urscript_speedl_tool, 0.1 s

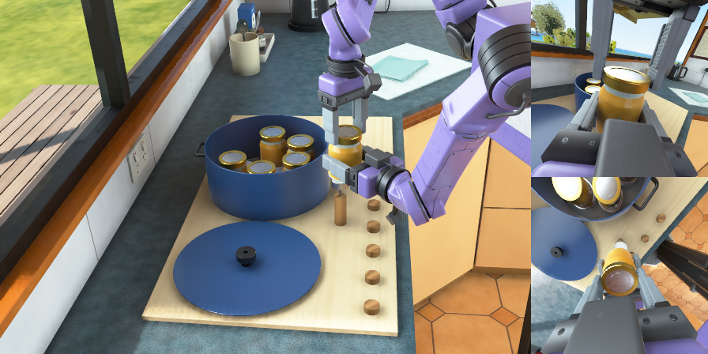R 118 574 1111, -1 100 -1, 80 1 60, 62. L 114 631 1117, -58 -1 81, 81 0 58, 67. Base. Camera 817, -3 51 86, 100 6 0

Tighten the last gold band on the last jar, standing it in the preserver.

speedl(in_tool([0.001, -0.006, 0.002, 0.00, 0.00, 0.55]), a=5) # right
rq_move(118) # right
speedl(in_tool([0.000, 0.000, 0.000, 0.00, 0.00, 0.00]), a=5) # left
rq_move(107) # left
set_base([0.000, 0.000, 0.00])
